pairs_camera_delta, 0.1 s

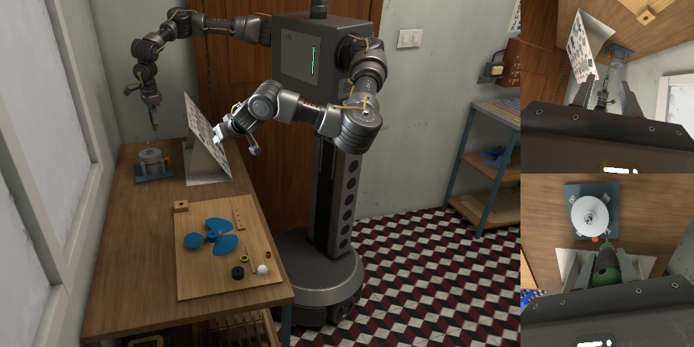R -446 -225 1577, 1 85 52, -52 -44 73, 33. L -117 -111 1183, -44 20 88, -82 30 -48, 40. Base. Camera 842, -2 -86 -52

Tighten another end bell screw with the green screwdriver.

R: position x=+0 y=+4 z=+0 rotation rx=+0.5 ry=+27.4 rz=+16.5 grip=-13 | L: position x=-1 y=+0 z=+0 rotation rx=+0.0 ry=+0.1 rz=+0.1 | base forward=+0 left=+0 turn_left=+0.0
